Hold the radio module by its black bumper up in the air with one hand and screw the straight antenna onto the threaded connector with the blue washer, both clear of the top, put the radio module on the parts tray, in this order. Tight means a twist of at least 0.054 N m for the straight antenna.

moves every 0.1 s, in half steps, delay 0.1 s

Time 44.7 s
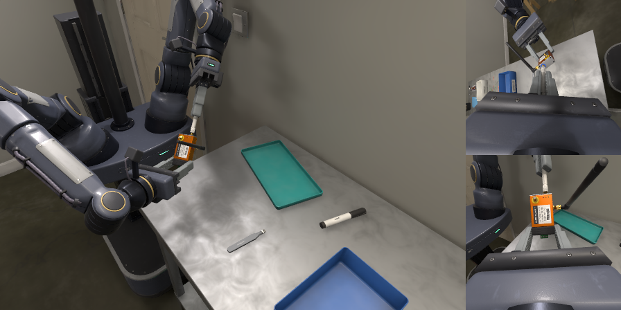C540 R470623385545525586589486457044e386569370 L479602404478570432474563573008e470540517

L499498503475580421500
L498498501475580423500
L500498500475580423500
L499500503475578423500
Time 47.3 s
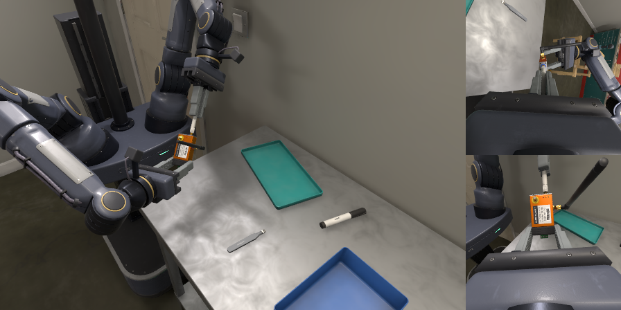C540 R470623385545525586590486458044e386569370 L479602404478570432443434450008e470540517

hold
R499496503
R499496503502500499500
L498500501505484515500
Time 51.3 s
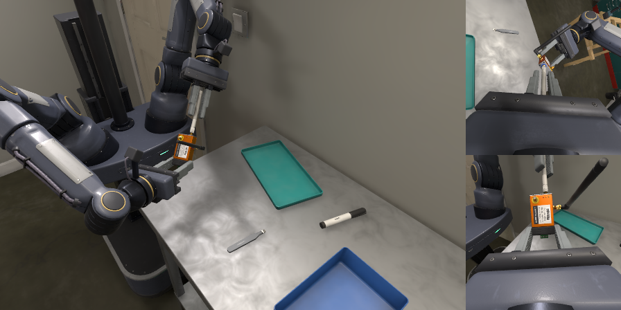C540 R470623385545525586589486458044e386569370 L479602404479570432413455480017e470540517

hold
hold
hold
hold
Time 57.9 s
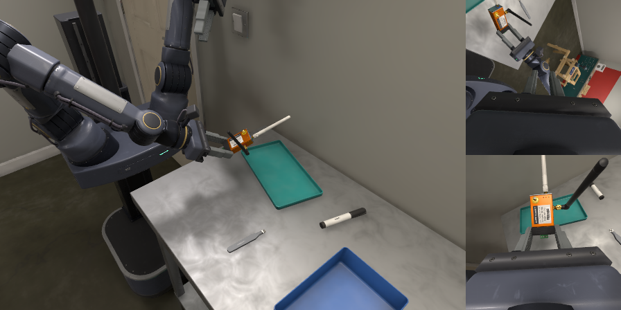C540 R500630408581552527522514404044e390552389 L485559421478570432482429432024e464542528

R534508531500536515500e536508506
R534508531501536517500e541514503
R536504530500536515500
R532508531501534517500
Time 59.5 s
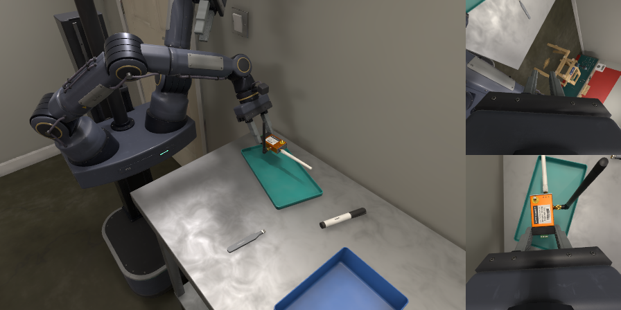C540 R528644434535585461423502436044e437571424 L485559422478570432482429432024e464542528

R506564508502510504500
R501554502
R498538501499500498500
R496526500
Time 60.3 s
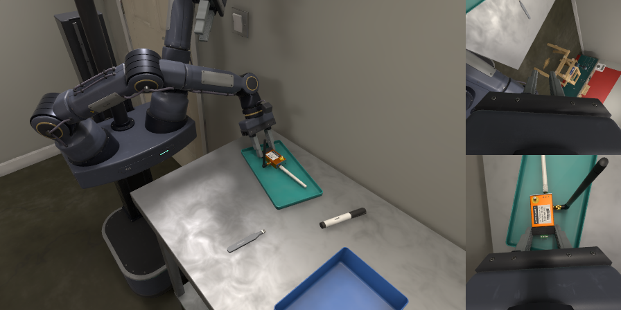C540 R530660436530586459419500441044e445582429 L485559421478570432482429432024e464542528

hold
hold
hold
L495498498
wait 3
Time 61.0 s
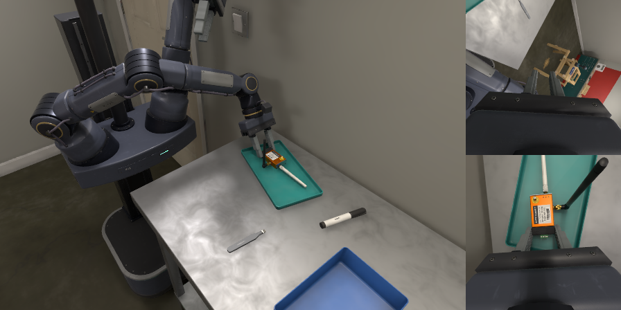C540 R530660436531586459419500441044e445582429 L485559421478570432482429432024e464542527

R498502501501500502518
hold
hold
hold
hold
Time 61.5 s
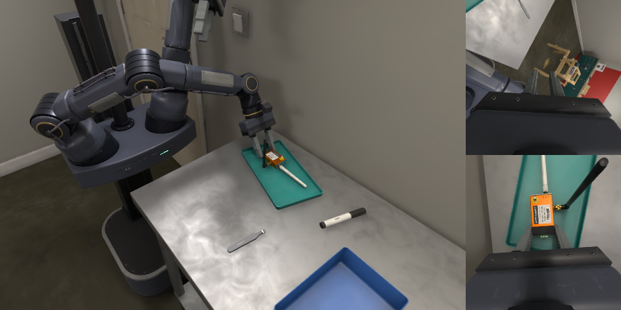C540 R530660436530586459419500441051e445583430 L485559421478570432482429432024e464542527

hold
R495490503
R492474506
R491454509
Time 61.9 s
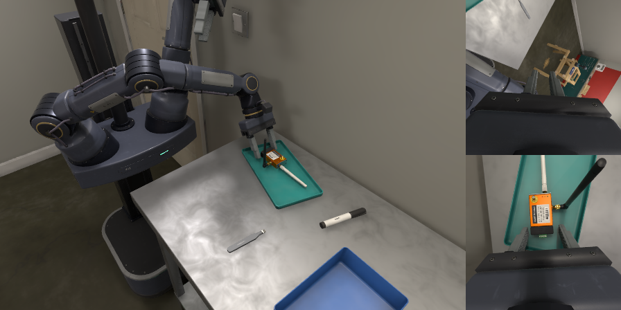C540 R529659436530586459419500441062e445583429 L485559421478570432482429432024e464542527

R488440512
R487432515
R487434515
R489442514
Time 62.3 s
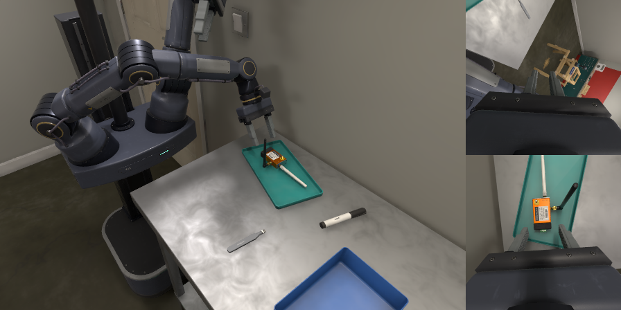C540 R527647439530586459419500441062e442577430 L485559421478570432482429432024e464542528

R492454510
R492468506
R495486503
hold
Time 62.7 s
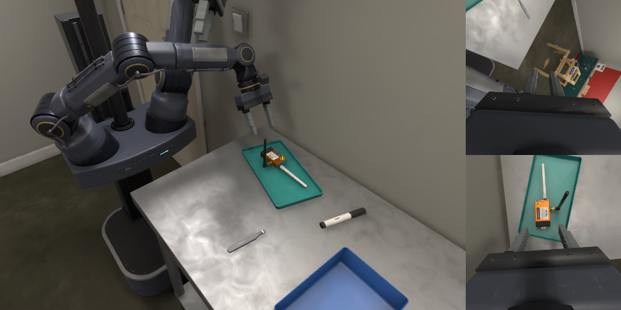C540 R526639440530586459419500441062e439573431 L485559421478570432482429432024e464542527

hold
hold
hold
hold
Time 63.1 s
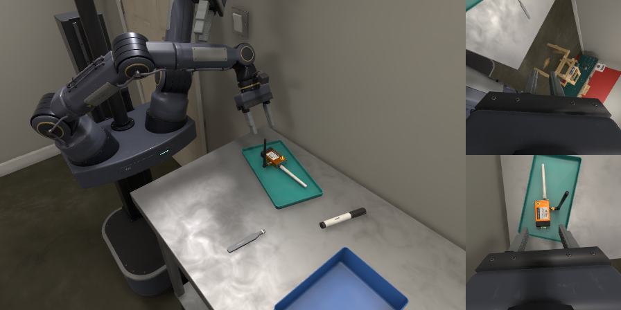C540 R526639441530586459419500441062e439573431 L485559421478570432482429432024e464542527

R496498500
hold
hold
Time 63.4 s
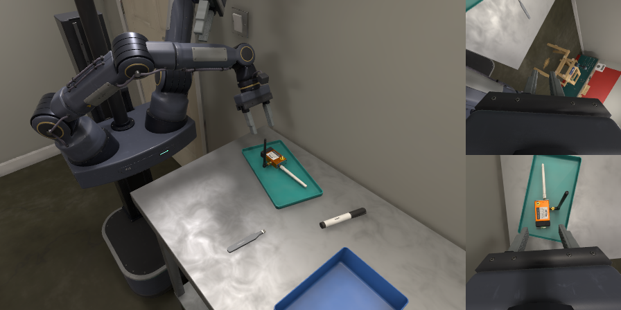C540 R526639441530586459419500441062e439573431 L485559421478570432482429432024e464542527

R497498499
hold
hold
hold
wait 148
done
